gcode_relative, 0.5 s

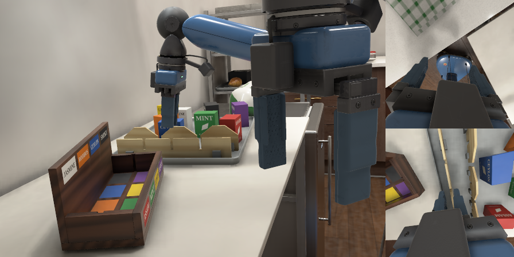R 474 -429 101, 11 -9 -99, -62 -79 0, 20. L 562 156 165, 0 0 -100, 0 -100 0, 94. Base. Camera 787 418 287, -39 -89 -23, -91 42 -8

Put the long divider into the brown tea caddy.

T1 G91 G1 X-0.7 Y0.6 Z-17.3
